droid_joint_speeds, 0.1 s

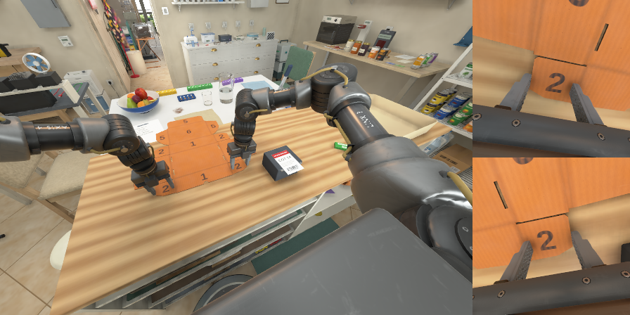R joints 98 32 -112 96 -68 7 -24, 546 -239 16, 0 7 -100, -3 -100 -7, 61. L joints 104 9 -124 89 -54 15 -11, 555 91 16, 0 -8 -100, -3 -100 8, 61. Torso joints 690. Base. Head -24 46. Camera 124 -32 546, 63 -28 -72, -41 -91 0

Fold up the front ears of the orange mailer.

[0.05, 0.17, 0.12, 0.07, 0.08, 0.16, -0.06, 0.46, 0.05, 0.24, 0.13, 0.14, 0.12, 0.04, -0.04, 0.45, 0.001, 0.000, 0.000, 0.00, 0.00, 0.00]
